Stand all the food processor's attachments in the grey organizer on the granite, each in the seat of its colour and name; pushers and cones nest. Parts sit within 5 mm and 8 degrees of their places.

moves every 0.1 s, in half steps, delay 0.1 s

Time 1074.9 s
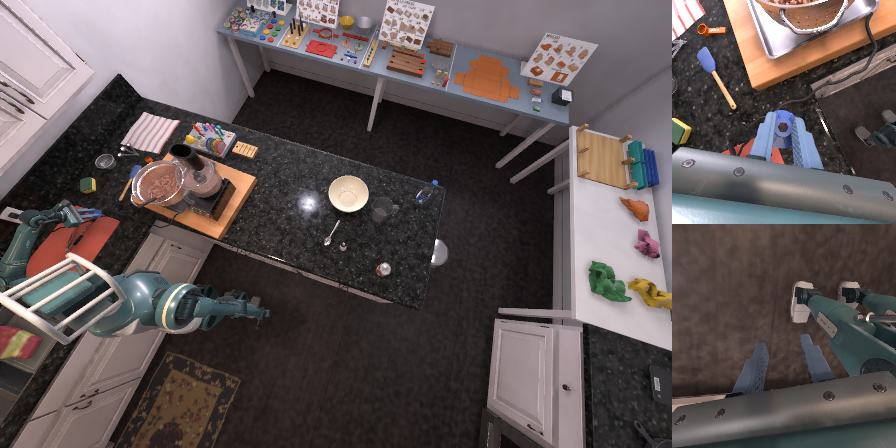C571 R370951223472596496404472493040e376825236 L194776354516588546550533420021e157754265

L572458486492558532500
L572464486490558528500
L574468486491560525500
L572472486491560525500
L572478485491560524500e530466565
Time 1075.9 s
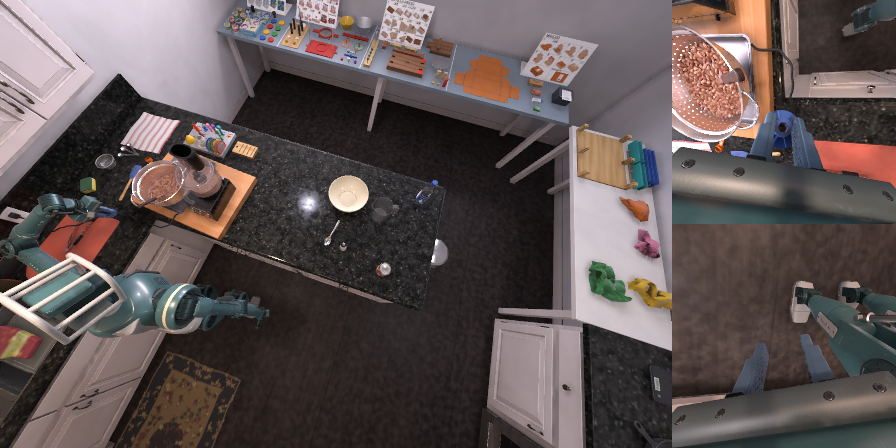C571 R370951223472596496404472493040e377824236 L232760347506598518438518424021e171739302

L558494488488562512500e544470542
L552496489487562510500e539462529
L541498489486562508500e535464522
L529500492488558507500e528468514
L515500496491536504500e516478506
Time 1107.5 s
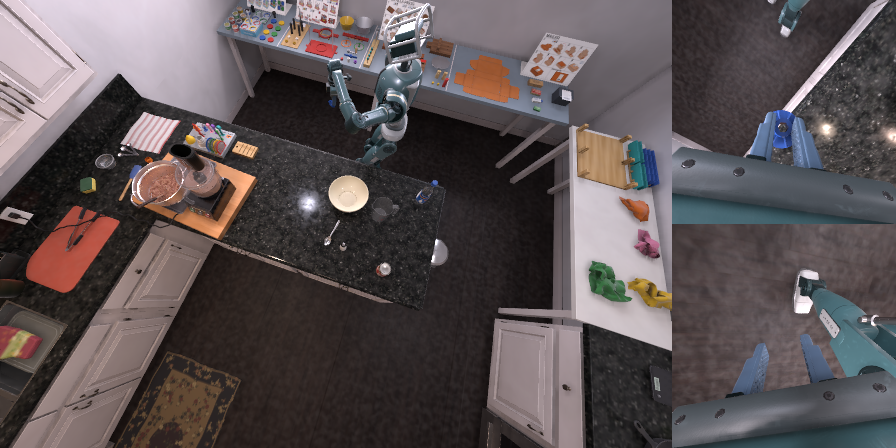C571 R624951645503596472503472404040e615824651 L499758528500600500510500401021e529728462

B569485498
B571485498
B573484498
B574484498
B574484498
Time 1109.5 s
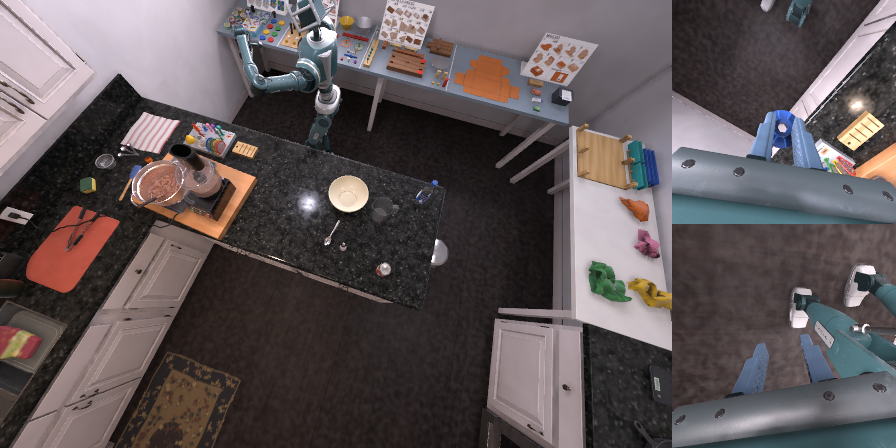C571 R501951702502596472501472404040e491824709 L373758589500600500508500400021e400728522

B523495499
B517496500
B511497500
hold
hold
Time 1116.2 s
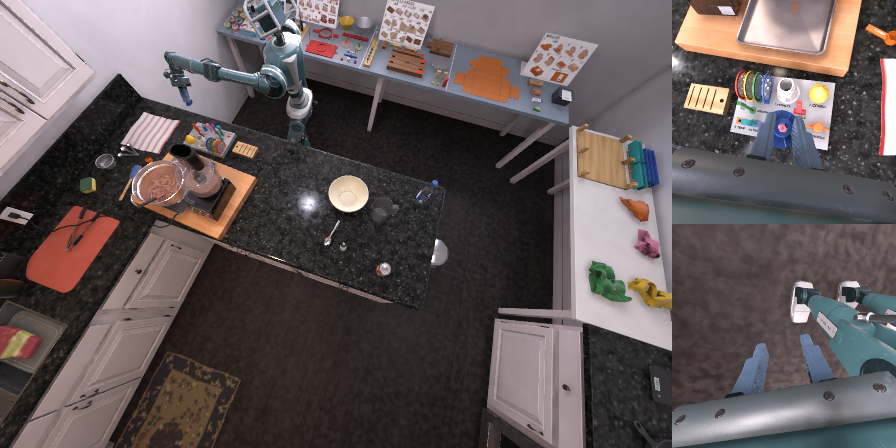C571 R444951690504596472508472404040e431824697 L274775538503580440407524527021e339722537

L491604495492466527500e477566501
L495600498494474522500
L499590498498482516500
L499576498498488510500
L500556500500494504500e493542499
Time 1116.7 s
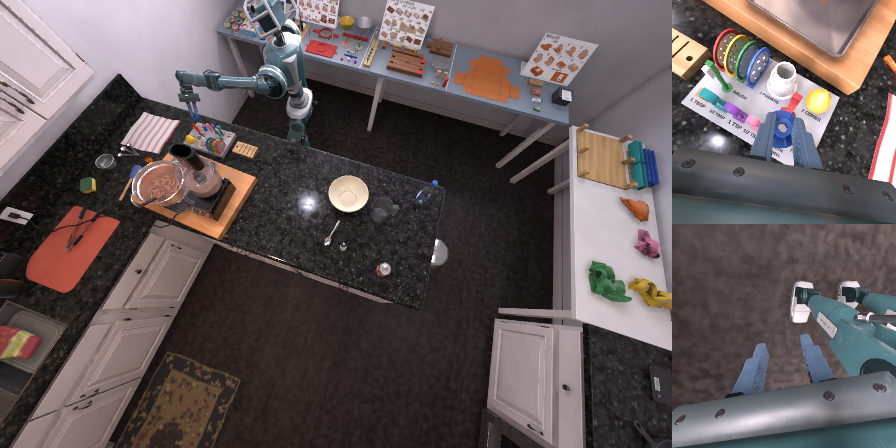C571 R443951690504596472508472404040e431824697 L272802536504576435400501496021e333739538

L500540500e496534495
L500520500
hold
hold
hold
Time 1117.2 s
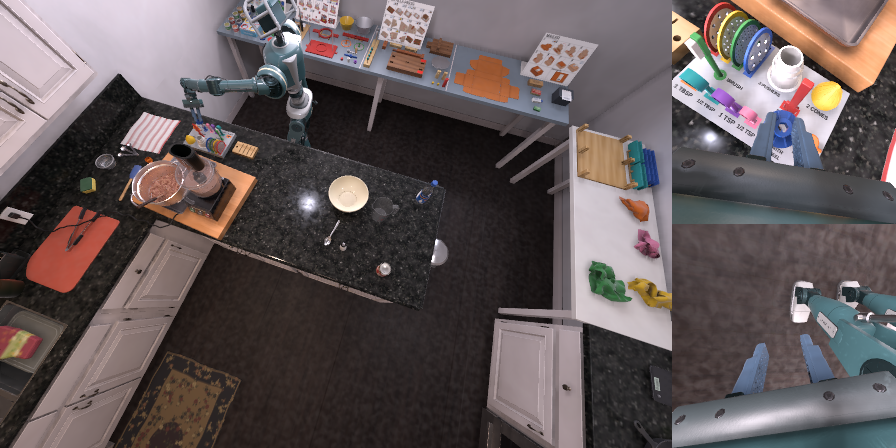C571 R443951690504596472508472404040e431824698 L272809536504576435400500494021e332744538

L504502498
L506506499
L506506498
L502506499
L500506500
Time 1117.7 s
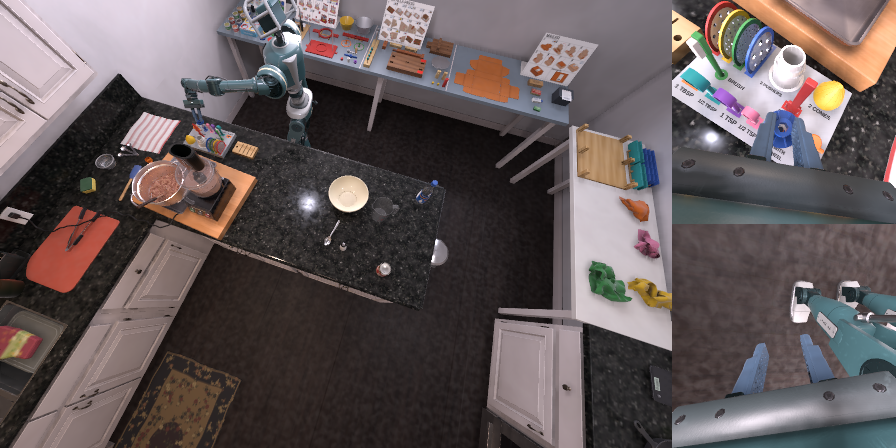C571 R443951690504596472508472404040e431824697 L273810536504576435400500494021e332744537

L501506502
L501504502
L500502500
hold
hold
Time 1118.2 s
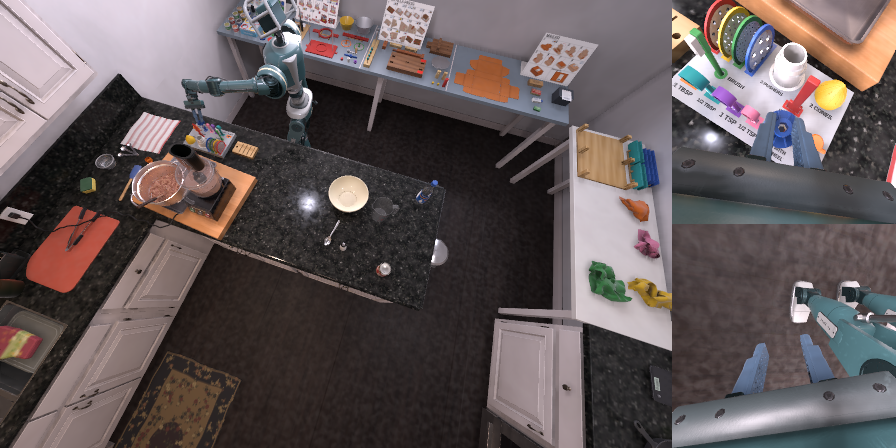C571 R443951690504596472508472404040e431824697 L273811536504576435400500494021e332744537

L500502500
L500504500
L500504500
L498504501
L500504500
L500506500
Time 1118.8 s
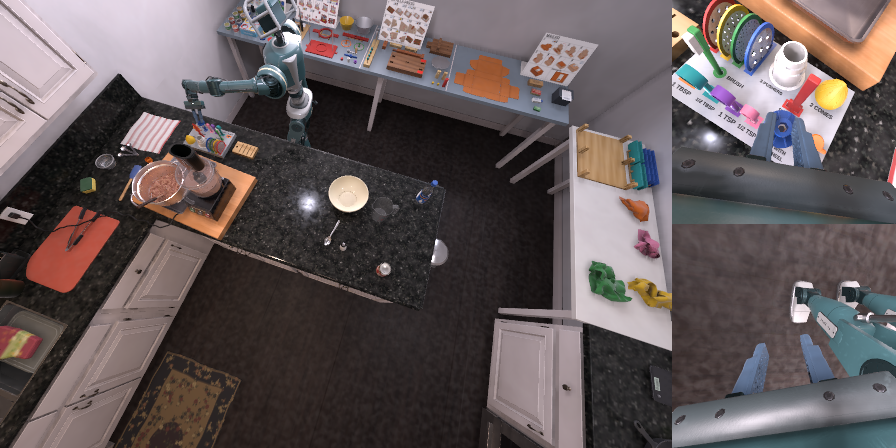C571 R443951690504596472508472404040e431824697 L273812536504576435400500494021e332745537

L500508500
L500508500
L500506500
hold
hold
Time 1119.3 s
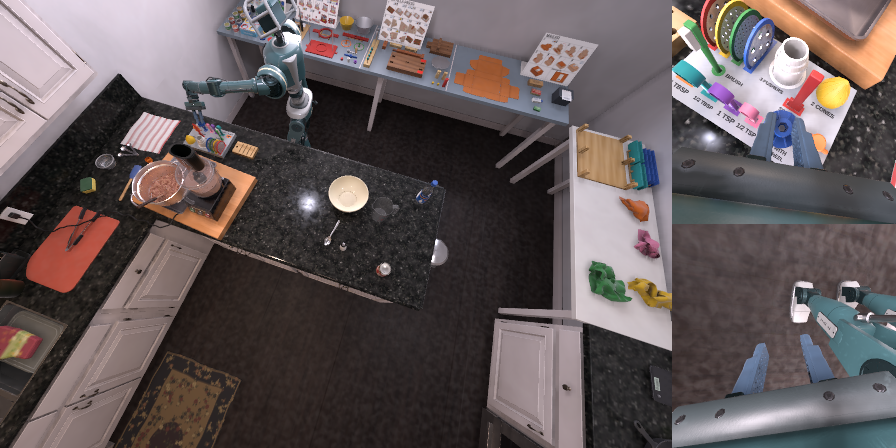C571 R443951690504596472508472404040e431824697 L273814536504576435400500494021e332746538

hold
L500510500
L500522500
L500528500
L500526500
L500518500
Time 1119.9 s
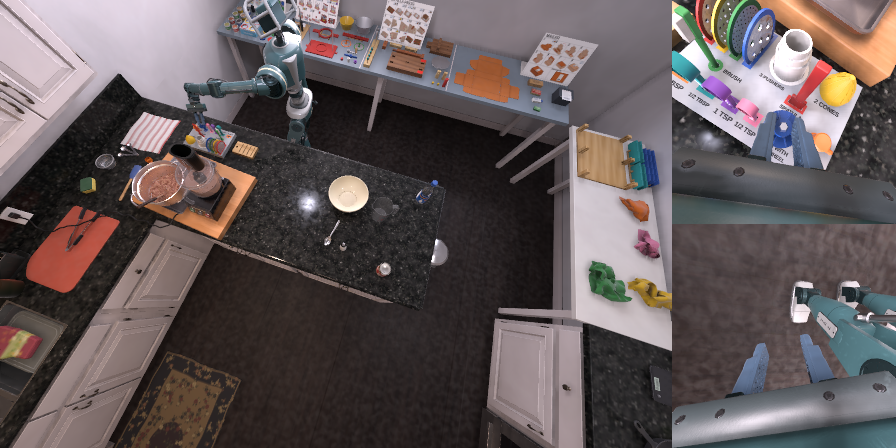C571 R443951690504596472508472404040e431824697 L273819536504576435400500494021e332749539

L500510500
hold
hold
hold
L500500500500500500510
L500500500500500500505
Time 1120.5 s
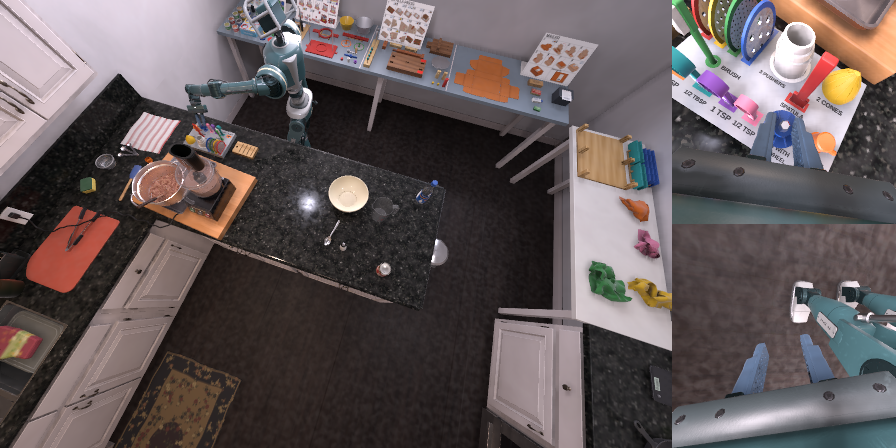C571 R443951690504596472508472404040e431824697 L273820536504576435400500494021e332750539

hold
hold
L500496504
L500486511
L498476520
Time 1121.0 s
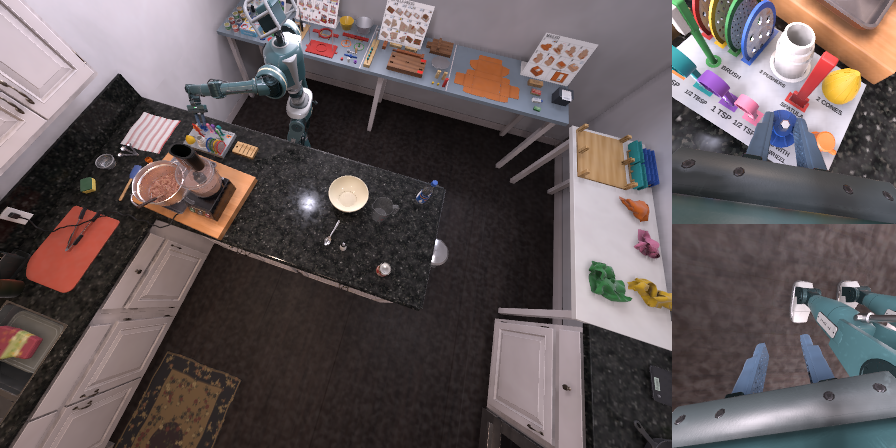C571 R443951690504596472508472404040e431824697 L273819537504576435400500494026e332749539

L498468527
L498466531
L500464530
L499472524
hold
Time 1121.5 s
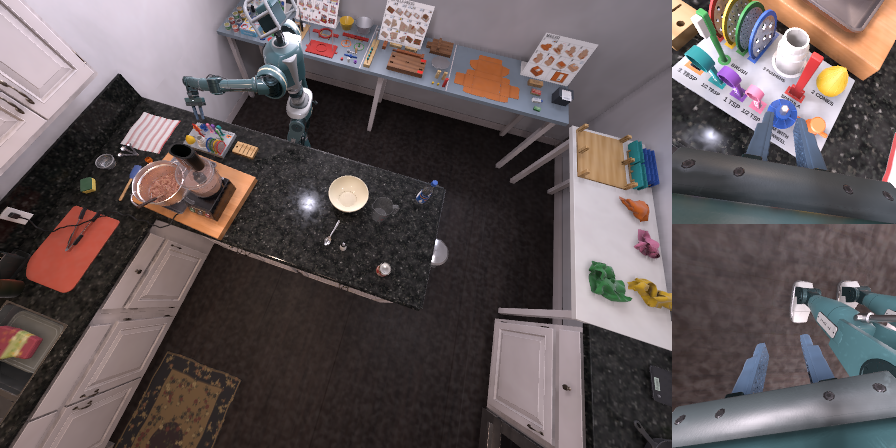C571 R443951690504596472508472404040e431824697 L272811543504576435400500494026e331746542

hold
L499500498
hold
L503500503503510492516
L514502507511528480500
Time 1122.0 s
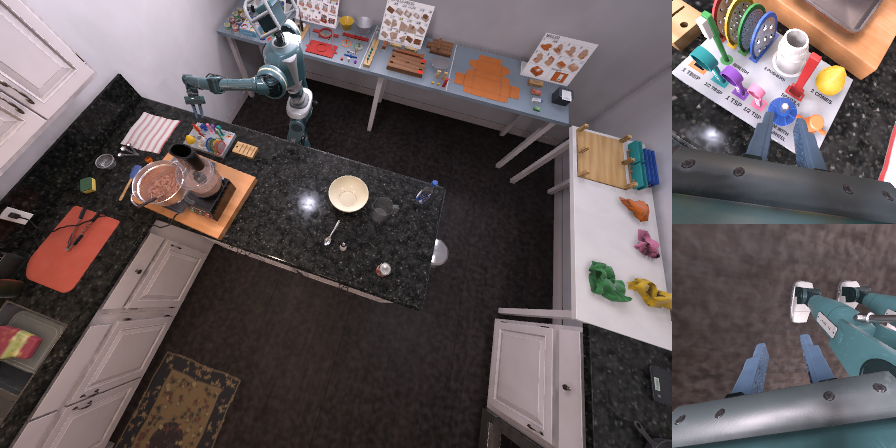C571 R443951690504596472508472404040e431824697 L272811544504576435400501495027e331745543

L524504511518540471500
L535502516520546465500
L541504519519548468500
L544502520520550470500
L548504521520550470500
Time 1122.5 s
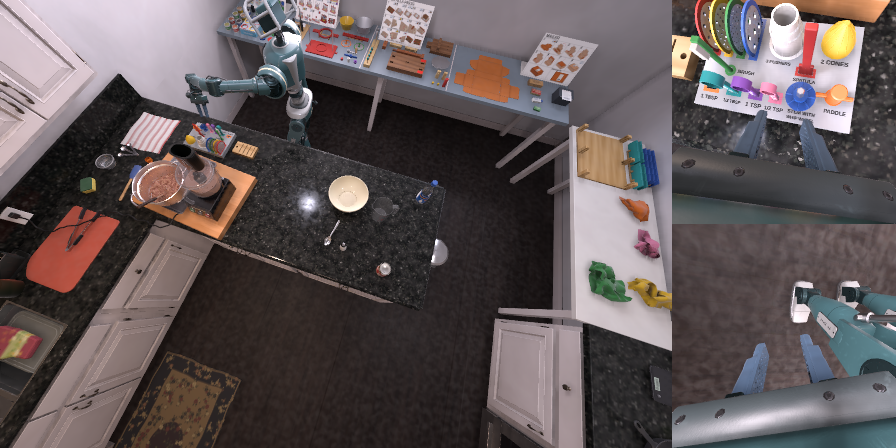C571 R443951690504596472508472404040e431824697 L281812549502585448412526539042e334741531

L551504522519550472500
L553504523518550475500
L556504524520552476500
L556504524518552477500
L556506524519552479500e518494466
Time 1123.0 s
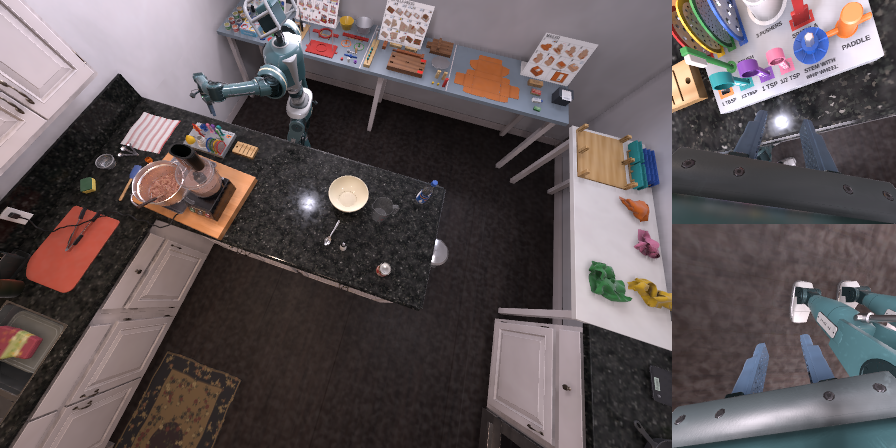C571 R443951690504596472508472404040e431824697 L294812554502592461443533576042e338739522

L554508525518554481500
L554508525519554483500
L554508525519554483500
L553508523518556486500
L553510523519556488500
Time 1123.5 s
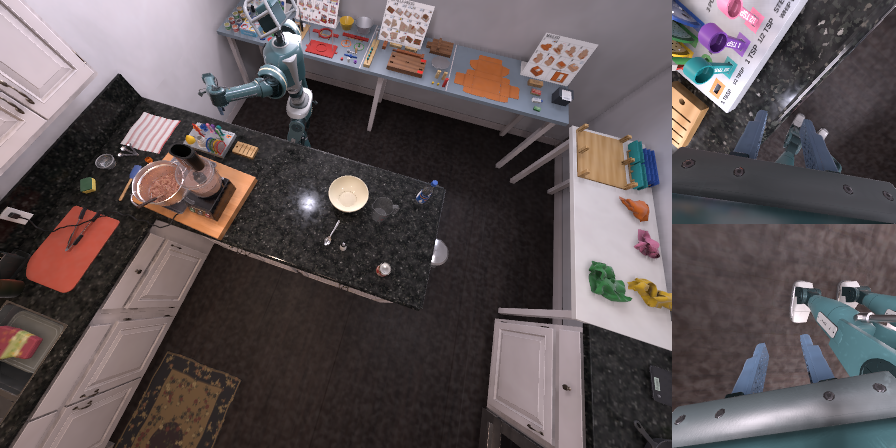C571 R443951690504596472508472404040e431824697 L308814561501597476492524597042e343739513

L551512522518556490500
L546514522518556492500
L543516519519558494500e519508474
L538522517517558495500
L528528514518556497500
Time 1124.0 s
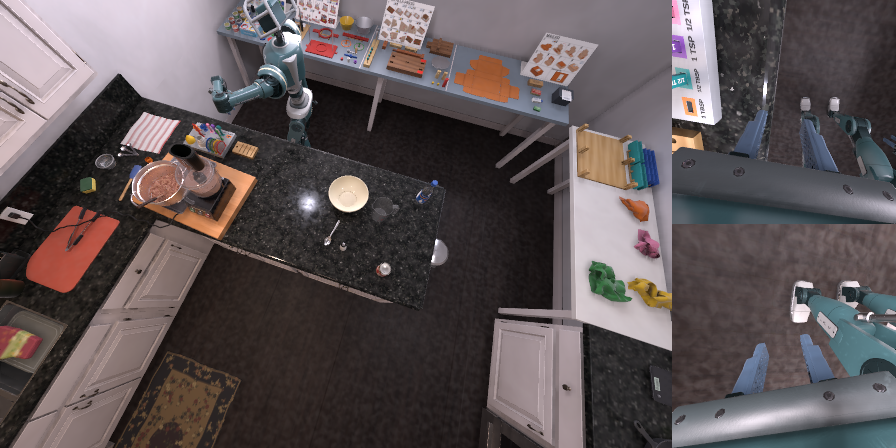C571 R443951690504596472508472404040e431824697 L321819567500600494549506587042e349743504

L518526512514544498500
L509514505
L503504501503506501500
hold
hold
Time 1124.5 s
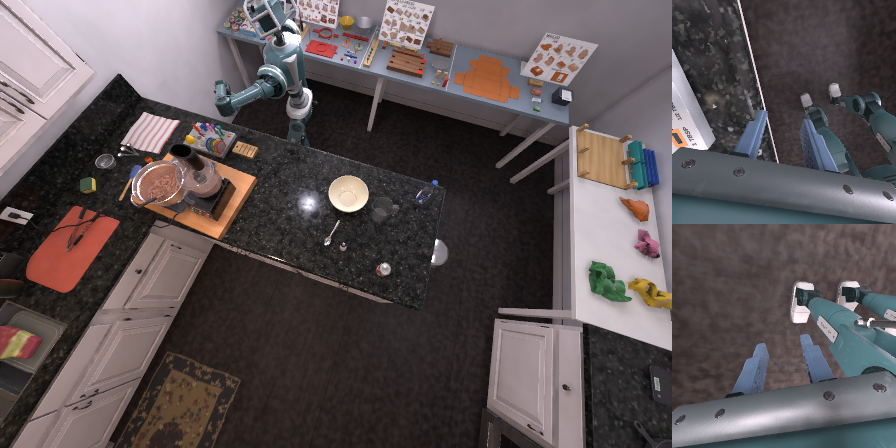C571 R444951690504596472508472404040e431824697 L324822568500600500566500575042e351745502

B501500500
B506499500
B513497500
B521496500
B529495500
